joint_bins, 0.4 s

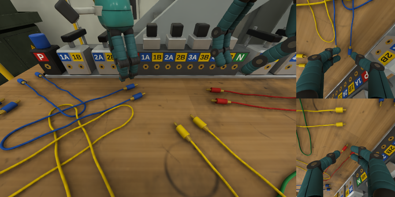R joints 93 64 -80 120 95 -81 43, 380 -163 122, -1 0 -100, 85 52 -1, 25, tips 0 -22 146, 12 20 147, -12 20 147. L joints 95 43 -85 100 93 -78 -73, 431 62 75, -1 1 -100, 86 51 -1, 25, tips 0 22 145, 12 -20 147, -12 -20 147. Torso joints 483. Base. Head 0 43. Camera 191 0 204, 73 0 -68, 0 -100 0

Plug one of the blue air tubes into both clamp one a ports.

128 125 128 126 128 128 127 52 128 128 128 128 128 128 128 128 128 121 121 125 113 122 133 120 51 128 128 128 128 128 128 128 128 128 128 128 128 128 128 128
